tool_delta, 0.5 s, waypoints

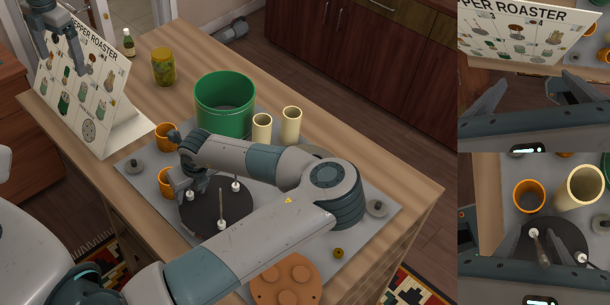R -112 994 732, -15 96 23, 84 0 54, 58. L -452 759 998, 0 100 0, 84 0 -54, 128. Base. Camera 1056, -1 75 66, 100 1 0

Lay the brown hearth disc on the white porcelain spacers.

R510502449500500500500 L500500500 B500500500
